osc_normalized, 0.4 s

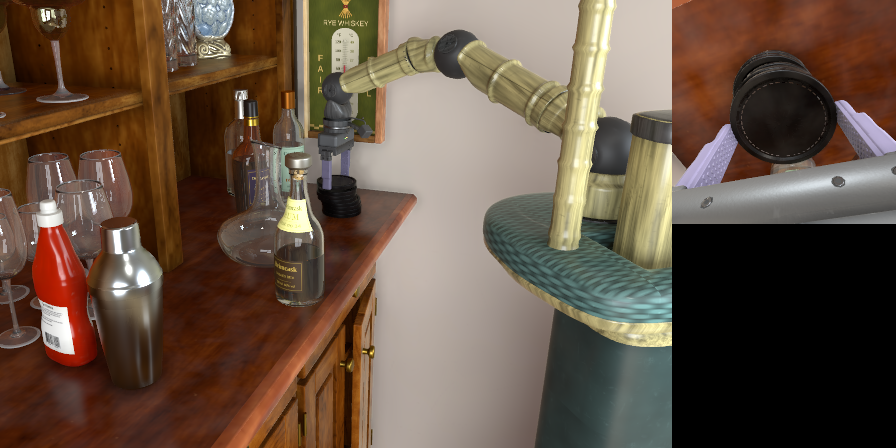R 641 304 89, 0 1 -100, -76 65 0, 98. Camera -819 744 540, 90 -27 -35, -29 -96 1

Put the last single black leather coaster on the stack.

[0.035, -0.028, -0.040, -0.002, 0.005, -0.018, -1.00]
